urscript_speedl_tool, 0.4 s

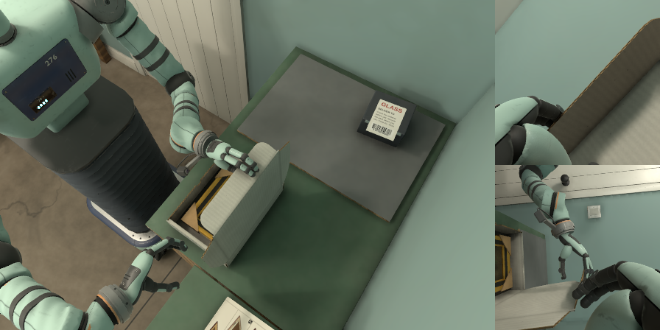R -170 681 119, 67 72 16, 14 -33 93, 58, tips 13 4 105, 18 74 105, 4 74 105. L -36 710 319, 77 33 -55, -27 94 19, 38, tips 14 -25 103, 18 -76 105, 3 -76 105. Base. Camera 925, -5 90 43, 100 5 0

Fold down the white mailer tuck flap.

speedl(in_tool([-0.010, 0.007, 0.004, -0.14, -0.01, -0.25]), a=5) # right
rq_move(73) # right
set_thumb([0.000, 0.000, 0.000]) # right
set_index([0.000, 0.000, 0.000]) # right
set_middle([0.000, 0.000, 0.000]) # right
speedl(in_tool([0.001, 0.016, -0.066, -0.37, 0.00, 0.01]), a=5) # left
rq_move(85) # left
set_thumb([-0.003, 0.037, 0.005]) # left
set_index([0.002, -0.009, 0.002]) # left
set_middle([-0.001, -0.001, 0.003]) # left
set_base([0.000, 0.000, 0.000])
